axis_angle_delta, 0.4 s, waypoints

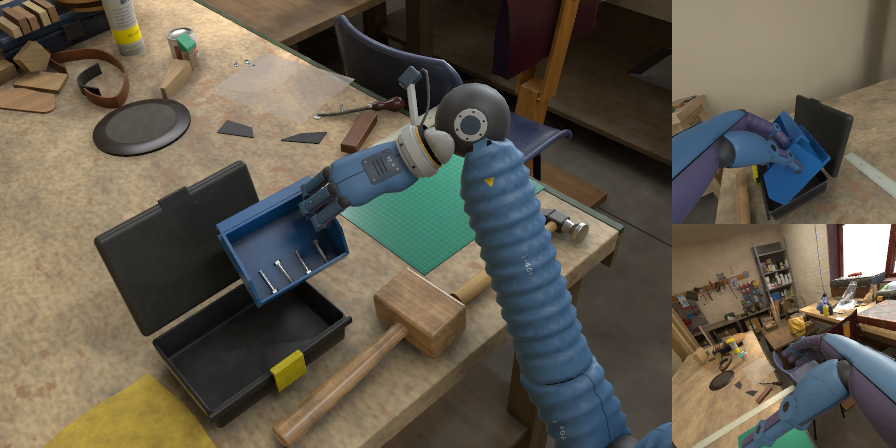R 614 -51 481, 62 60 -52, 71 -70 3, 116, tips 15 -27 139, 23 111 142, 6 111 142, -11 112 137. L 726 343 200, 59 15 -79, -6 -97 -23, 0, tips 16 -35 144, 23 -50 141, 7 -49 141, -10 -50 137. Camera 143 737 799, 61 -42 -67, -64 -77 -9

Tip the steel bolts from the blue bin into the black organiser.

right position: 0.0 0.1 0.0; index: 0.0 0.0 0.0; middle: 0.0 0.0 0.0; ring: 0.0 0.0 0.0
left position: -0.7 5.7 -0.3; rotation: -0.29 -0.95 -0.11 17.8; thumb: 0.4 -3.8 -0.9; index: -0.5 2.0 -1.1; middle: -0.1 1.1 -0.5; ring: 0.0 0.2 -0.1
